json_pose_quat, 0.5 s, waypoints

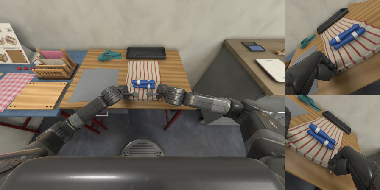R 413 -103 835, 5 9 -99, 100 0 5, 0, tips 15 39 125, 21 49 125, 4 48 125, -12 46 121, -27 49 109. L 422 105 816, 4 -7 -100, -100 0 -4, 0, tips 15 -35 126, 21 -49 125, 4 -48 126, -13 -47 122, -28 -49 109. Base. Head 0 54. Camera 87 0 1358, 54 0 -84, 0 -100 0
{"right": {"position": [0.413, -0.103, 0.835], "rotation": [0.012, -0.705, -0.707, -0.049], "gripper": 0.000, "thumb": [0.015, 0.039, 0.125], "index": [0.021, 0.049, 0.125], "middle": [0.004, 0.048, 0.125], "ring": [-0.012, 0.046, 0.121], "little": [-0.027, 0.049, 0.109]}, "left": {"position": [0.422, 0.105, 0.816], "rotation": [0.011, 0.706, -0.707, 0.037], "gripper": 0.000, "thumb": [0.015, -0.035, 0.126], "index": [0.021, -0.049, 0.125], "middle": [0.004, -0.048, 0.126], "ring": [-0.013, -0.047, 0.122], "little": [-0.028, -0.049, 0.109]}, "base": [0.000, 0.000, 0.000], "head": [0.000, 0.949]}

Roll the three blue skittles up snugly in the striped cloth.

{"right": {"position": [0.411, -0.105, 0.845], "rotation": [0.014, -0.705, -0.707, -0.048], "thumb": [0.017, 0.056, 0.118], "index": [0.021, 0.041, 0.122], "middle": [0.005, 0.043, 0.123]}, "left": {"position": [0.424, 0.106, 0.822], "rotation": [0.012, 0.707, -0.707, 0.036], "thumb": [0.017, -0.055, 0.119], "index": [0.020, -0.040, 0.122], "middle": [0.005, -0.044, 0.124]}}
